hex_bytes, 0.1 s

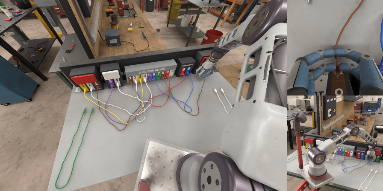R 485 559 589, -1 100 0, -98 0 -18, 0, tips 18 -7 130, 18 6 131, -18 16 129, -18 -6 129. Base. Head 16 55. Camera 594, 0 82 57, 100 0 0

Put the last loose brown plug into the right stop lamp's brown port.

7E47FE7FE800800800FFE800800800800800800800800800800800800800800800800800
